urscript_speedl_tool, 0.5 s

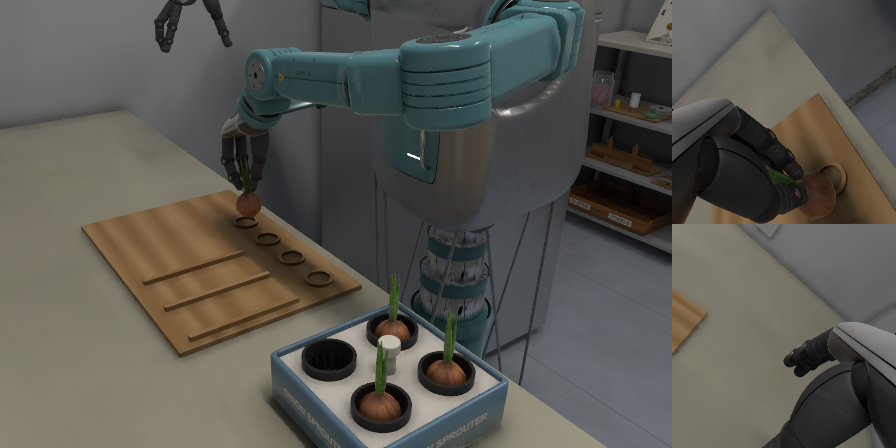R -261 231 1227, 0 100 0, -91 0 -42, 96, tips 15 -12 123, 21 106 124, 4 106 125. L -139 396 951, 0 100 0, 68 1 -73, 4, tips 15 -37 124, 21 -55 125, 4 -56 126. Base. Camera 1345, 0 44 90, 100 -1 0

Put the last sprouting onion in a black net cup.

speedl(in_tool([0.000, 0.000, 0.000, 0.00, 0.00, 0.00]), a=5) # right
rq_move(0) # right
set_thumb([0.000, 0.000, 0.000]) # right
set_index([0.000, 0.000, 0.000]) # right
set_middle([0.000, 0.000, 0.000]) # right
speedl(in_tool([-0.092, 0.204, -0.036, 0.00, 0.00, 0.00]), a=5) # left
rq_move(255) # left
set_thumb([0.000, 0.000, 0.000]) # left
set_index([0.000, 0.000, 0.000]) # left
set_middle([0.000, 0.000, 0.000]) # left
set_base([0.000, 0.000, 0.000])
